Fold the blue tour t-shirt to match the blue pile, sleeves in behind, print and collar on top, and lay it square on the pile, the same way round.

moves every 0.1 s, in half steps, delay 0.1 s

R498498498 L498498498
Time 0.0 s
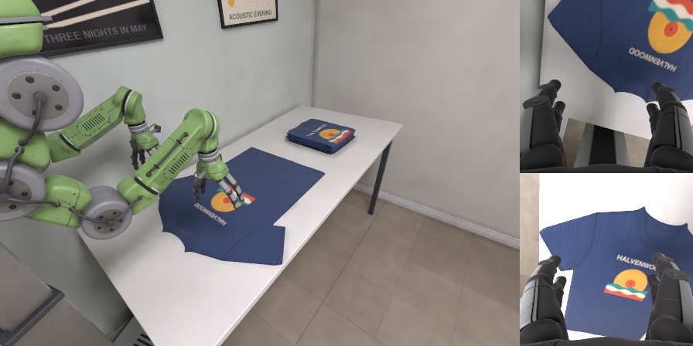C534 R457620400500600500407500537126t518426647i518574647m482574647r482426647e405584350 L390612441500600500593500464126t518574647i518426647m482426647r482574647e329569398

R500488504502502498500
R501474510506504497500
R502460518509508495500 L498500498
R502450522511510493500
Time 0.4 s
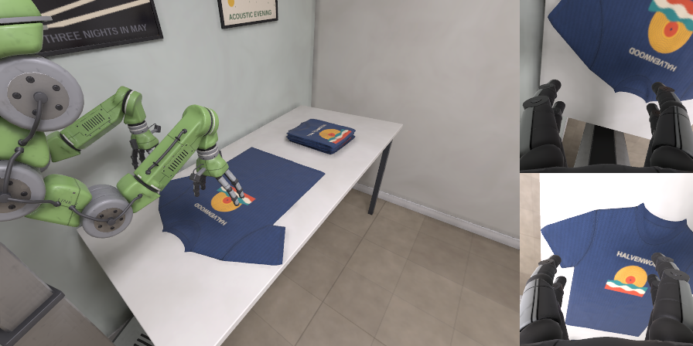C534 R458614403503600505409501541126t518426647i518574647m482574647r482426647e406583351 L390613441500600500593500464126t518574647i518426647m482426647r482574647e329569398

R503444524511510493500
R502460518
R501484506504502500500
hold
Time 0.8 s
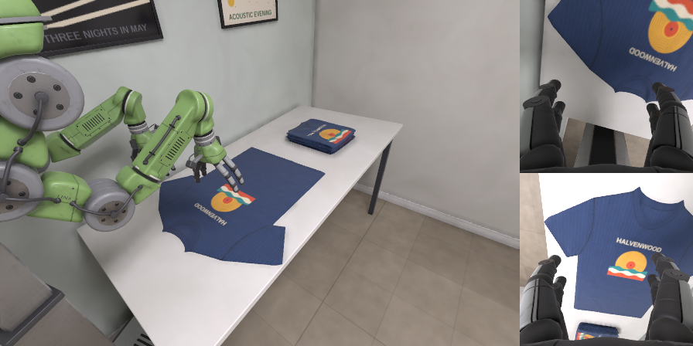C534 R459608407506599509410501544126t518426647i518574647m482574647r482426647e407580352 L390613441500600500593500464126t518574647i518426647m482426647r482574647e329569398

R498498498
hold
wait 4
R496498496
hold
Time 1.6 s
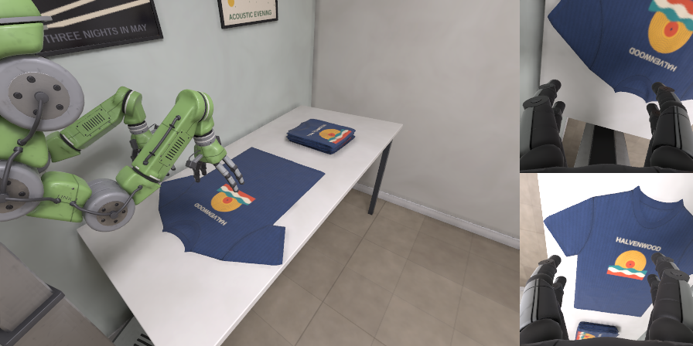C534 R458607407505599509410501544126t518426647i518574647m482574647r482426647e407581352 L390613441500600500593500464126t518574647i518426647m482426647r482574647e329569398

R498498498
hold
hold
B495499500
B487499500
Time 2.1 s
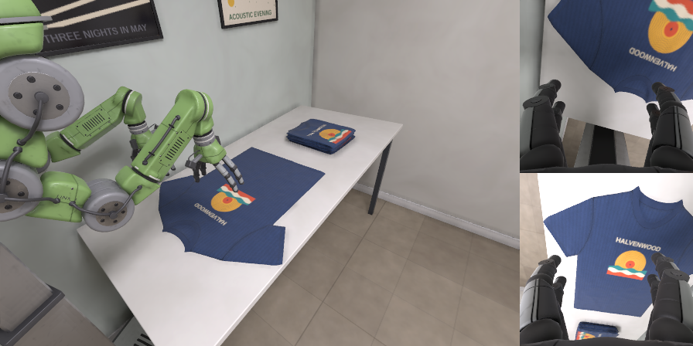C534 R458607406505599509410501544126t518426647i518574647m482574647r482426647e407580351 L390613441500600500593500464126t518574647i518426647m482426647r482574647e329569397

B477498499
B469497499
B461495499
B454495499
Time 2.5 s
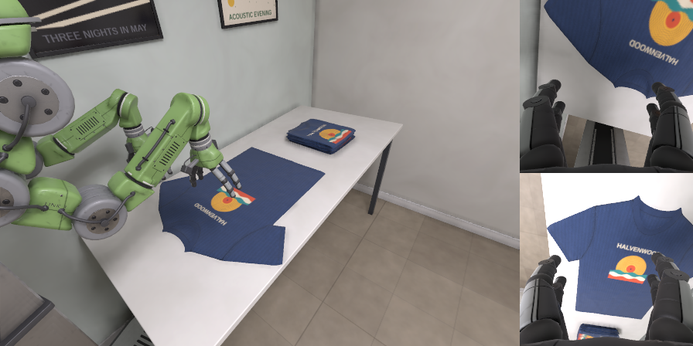C534 R455607394506599509410501544126t518426647i518574647m482574647r482426647e403580339 L387612428500600500593500463126t518574647i518426647m482426647r482574647e325569385

B448494499
B443494499
B439493499
B435493498
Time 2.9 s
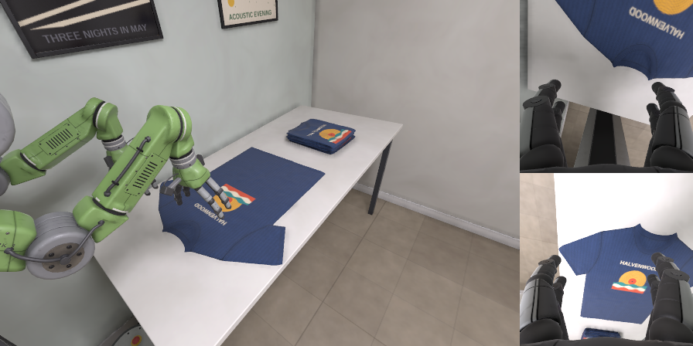C534 R449607370505599509410501545126t518426647i518574647m482574647r482426647e397580315 L381613404500600500593500463126t518574647i518426647m482426647r482574647e319569362

B433493498
B432493498
B432492499
B434492499
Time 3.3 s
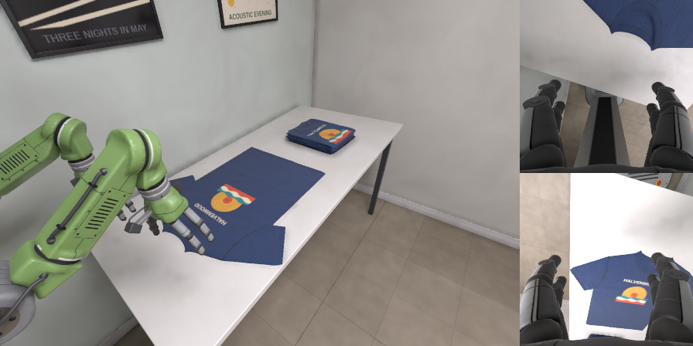C534 R442607344506599509411501545126t518426647i518574647m482574647r482426647e389580286 L374612379500600500593500463126t518574647i518426647m482426647r482574647e312569333

B436493498
B441494498
B445494499
B451494499
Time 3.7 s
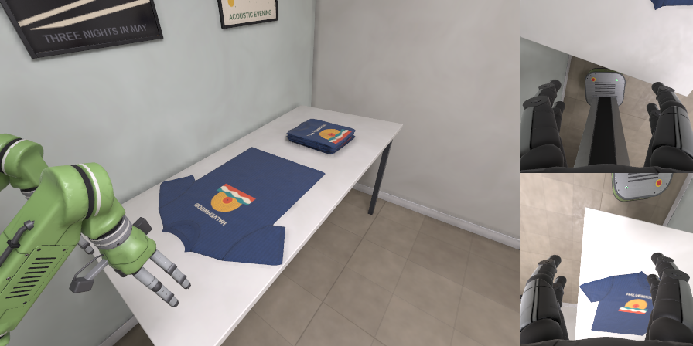C534 R435607317506599510411501545126t518426647i518574647m482574647r482426647e382581261 L367612352500600500593500462126t518574647i518426647m482426647r482574647e305569308

B457495499
B464496499
B473497499
B482498499
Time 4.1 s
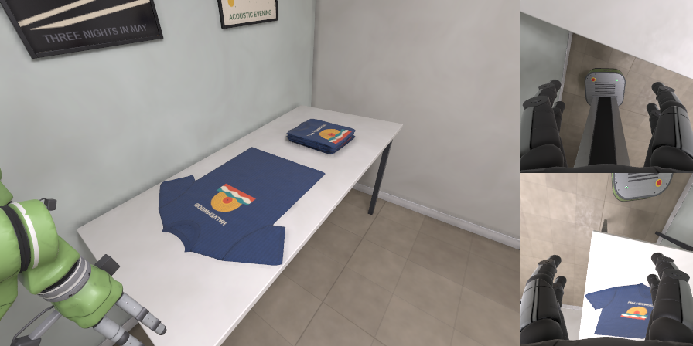C534 R430607298506599510411501546126t518426647i518574647m482574647r482426647e377581245 L362612333500600500592500462126t518574647i518426647m482426647r482574647e301569293

B490499500
hold
hold
hold
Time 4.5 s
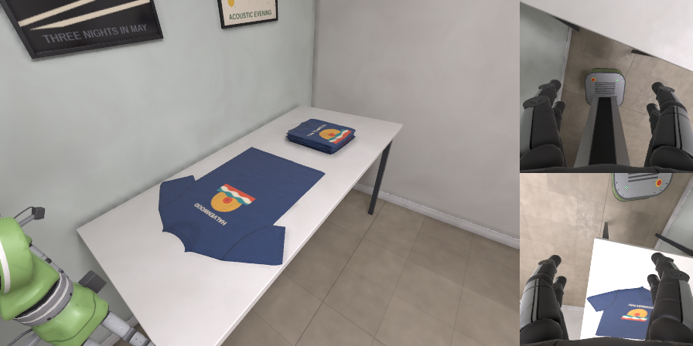C534 R429607296506599510411501546126t518426647i518574647m482574647r482426647e377581243 L362612332500600500592500462126t518574647i518426647m482426647r482574647e300569290

hold
hold
hold
B500499500
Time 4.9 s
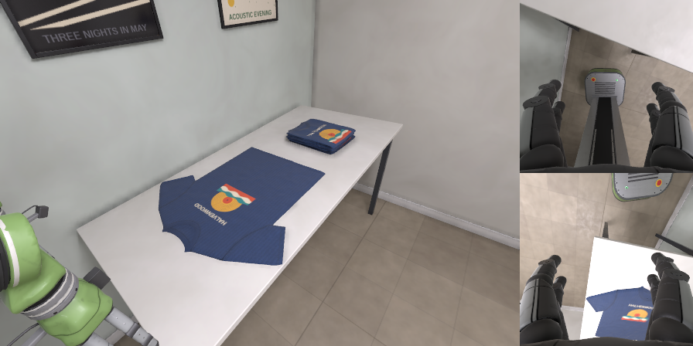C534 R429607297506599509411501546126t518426647i518574647m482574647r482426647e377580243 L362612332500600500592500462126t518574647i518426647m482426647r482574647e300569290

B500496501
B501491503
B502486505
B502481507
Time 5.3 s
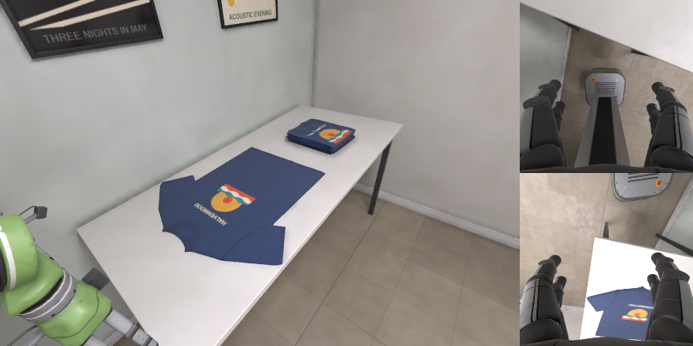C534 R431607297506599509411501545126t518426647i518574647m482574647r482426647e380581243 L364612332500600500593500463126t518574647i518426647m482426647r482574647e303569289

B502476508
B502471509
B503467510
B503464512
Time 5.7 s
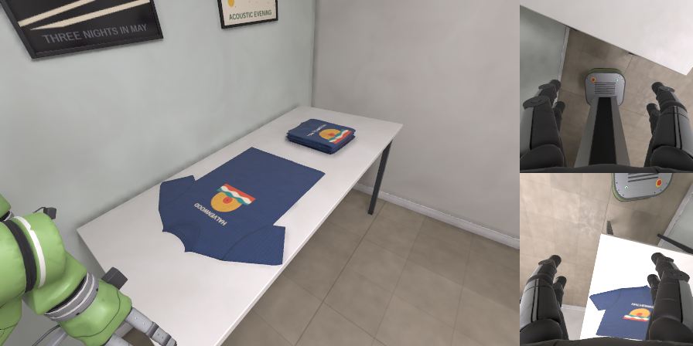C534 R442607296505599509410501543126t518426647i518574647m482574647r482426647e391581240 L373612329500600500594500465126t518574647i518426647m482426647r482574647e313569285

B504460514
B504456515
B504452516
B504449517
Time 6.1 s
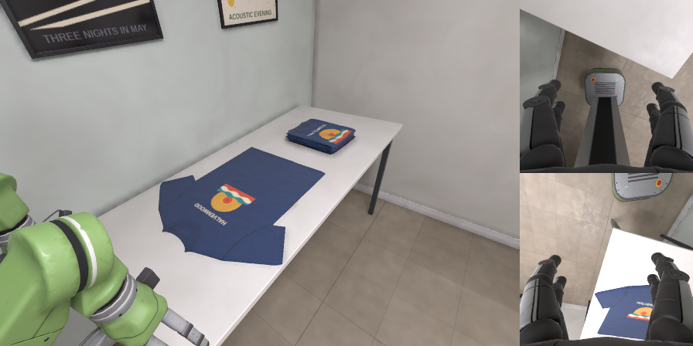C534 R455607296505599510408501539126t518426647i518574647m482574647r482426647e409581238 L385612326500600500595500469126t518574647i518426647m482426647r482574647e329569279

B505446517
B506443518
B506441519
B506439521
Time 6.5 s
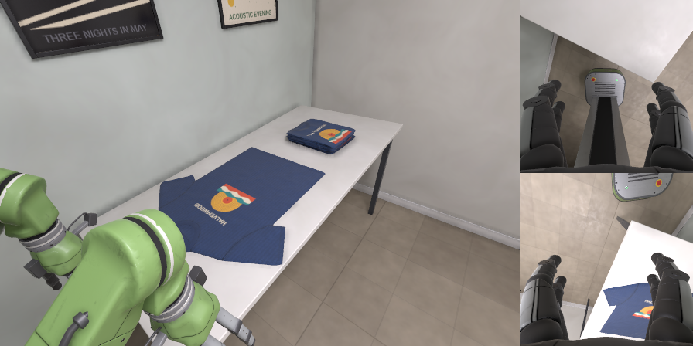C534 R478607296504599510406501533126t518426647i518574647m482574647r482426647e433580236 L406612322500600500597500475126t518574647i518426647m482426647r482574647e351569273

B506438521
B506436521
B506436521
B506435522
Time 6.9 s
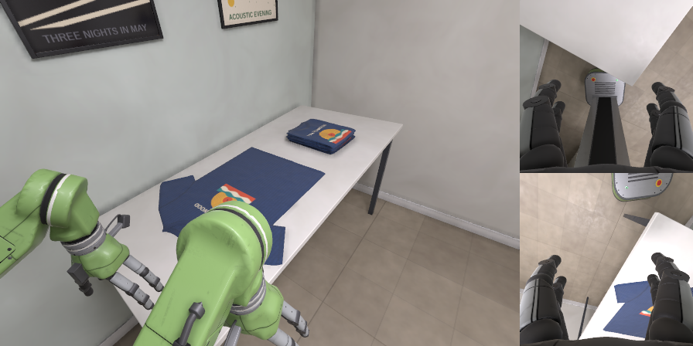C534 R498607298504599510404501528126t518426647i518574647m482574647r482426647e460580235 L425612320500600500598500480126t518574647i518426647m482426647r482574647e375569267

B507435522
B507434522
B506435521
B506436521
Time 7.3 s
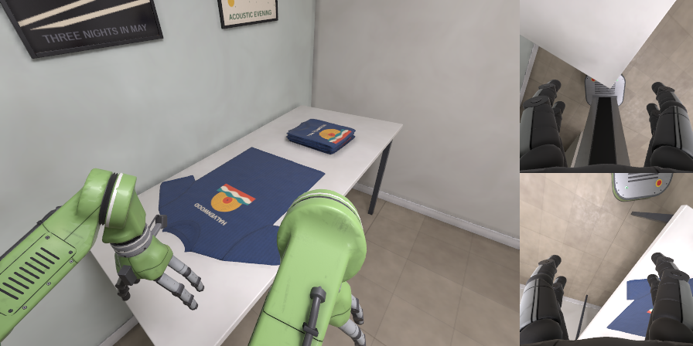C534 R521607301503599510402501522126t518426647i518574647m482574647r482426647e487580236 L447612318500600500599500486126t518574647i518426647m482426647r482574647e401569262

B506437521
B506438520
B506441520
B506443519
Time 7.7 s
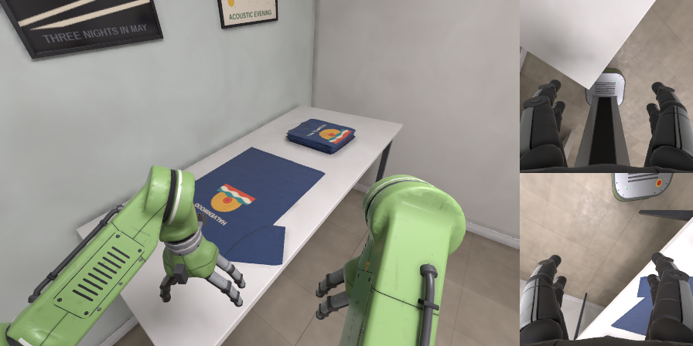C534 R544607306502599511401501516126t518426647i518574647m482574647r482426647e513580239 L469612318500600500600500493126t518574647i518426647m482426647r482574647e425569259

B505445518
B504448517
B504452516
B504454515
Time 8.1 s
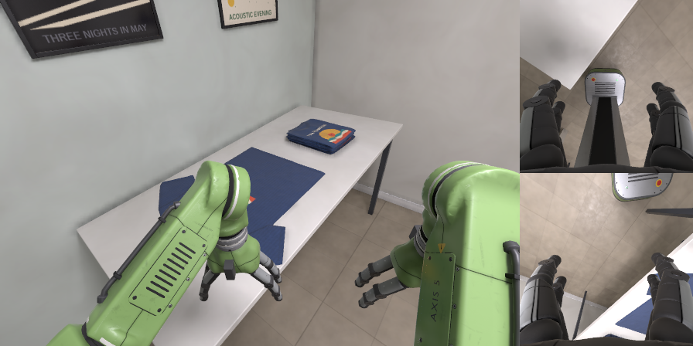C534 R562608311502599511401501510126t518426647i518574647m482574647r482426647e535580242 L487613320500600500600500498126t518574647i518426647m482426647r482574647e446569258

B504458514
B504463512
B503467511
B502471510
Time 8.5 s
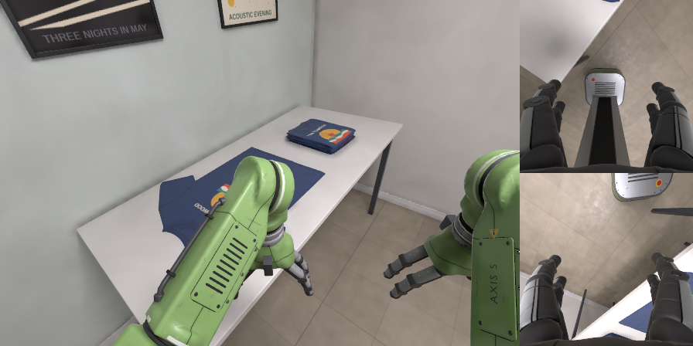C534 R576607315501599511400501506126t518426647i518574647m482574647r482426647e551580246 L501612321500600500600500502126t518574647i518426647m482426647r482574647e462569258

B502475509
B502480506
B501484505
B501489504
